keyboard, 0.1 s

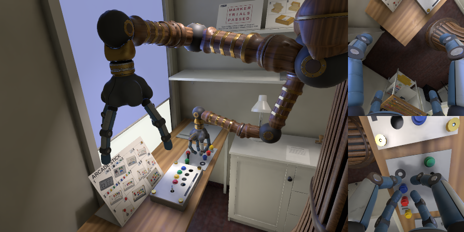R 119 768 1166, -1 100 0, -14 0 99, 37, tips 0 -28 179, 28 0 179, 0 28 179, -28 0 179. L -133 272 506, 0 100 0, 47 0 88, 195, tips 0 110 179, 110 0 179, 0 -110 179, -110 0 179. Base. Camera 1722, -3 39 92, 100 7 0

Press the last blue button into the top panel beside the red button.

R> d12 f7 w11
